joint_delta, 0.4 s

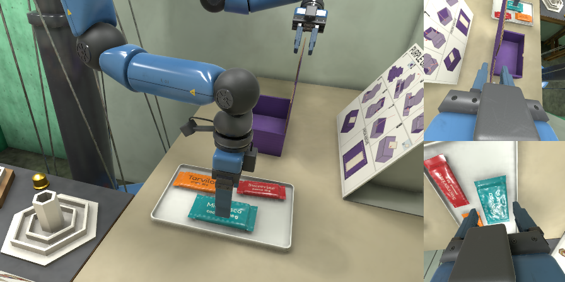R joints 19 8 86 0 -95 -20, 468 -346 58, 0 0 -100, 2 -100 0, 79. L joints 12 26 79 48 -110 -88, 571 161 226, -3 -72 -69, -100 3 1, 30. Torso joints 761. Base. Camera 546 -811 483, -20 82 -54, 96 26 4

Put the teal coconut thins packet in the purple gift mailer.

R500501471500527500500 B500500500
